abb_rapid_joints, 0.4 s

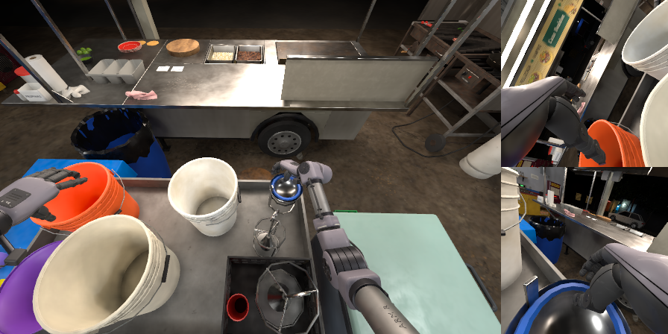R joints 33 8 63 44 -59 -21, 670 -225 158, 6 41 -91, 95 25 17, 34, tips 15 22 124, 23 72 125, 5 72 125, -13 72 122, -33 73 109. L joints 10 73 100 -103 44 150, 545 435 441, 46 19 -87, -79 54 -30, 96, tips 15 12 123, 26 -105 124, 5 -106 125, -16 -106 122, -40 -102 103. Torso joints 725. Base. Head -11 54. Camera 231 -14 893, 57 -11 -81, -19 -98 0
T_ROB_R: MoveAbsJ [33.4,7.9,62.9,43.6,-59.1,-21.4], vmax, fine, tool0;
T_ROB_R: g_MoveTo 34.4;
T_ROB_R: Set_thumb [14.9,22.3,124.3];
T_ROB_R: Set_index [22.7,71.7,125.2];
T_ROB_R: Set_middle [5.0,71.9,124.8];
T_ROB_R: Set_ring [-13.0,71.9,121.9];
T_ROB_R: Set_little [-33.5,72.8,109.3];
T_ROB_L: MoveAbsJ [10.3,73.4,100.4,-102.9,44.0,150.4], vmax, fine, tool0;
T_ROB_L: g_MoveTo 96.0;
T_ROB_L: Set_thumb [15.0,12.0,123.1];
T_ROB_L: Set_index [25.9,-105.4,124.4];
T_ROB_L: Set_middle [5.0,-106.2,125.3];
T_ROB_L: Set_ring [-16.1,-106.4,121.7];
T_ROB_L: Set_little [-39.7,-102.1,103.2];
Set_torso [724.8];
Set_base [0.0,0.0,0.0];
Set_head [-10.9,54.3];

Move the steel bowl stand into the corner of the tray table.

T_ROB_R: MoveAbsJ [32.4,10.0,77.5,41.4,-69.6,-11.7], vmax, fine, tool0;
T_ROB_R: g_MoveTo 44.0;
T_ROB_R: Set_thumb [14.9,17.0,124.3];
T_ROB_R: Set_index [23.3,75.8,125.1];
T_ROB_R: Set_middle [5.0,76.8,124.8];
T_ROB_R: Set_ring [-13.7,76.2,121.9];
T_ROB_R: Set_little [-33.7,76.2,109.2];
Set_base [-0.2,0.2,0.0];
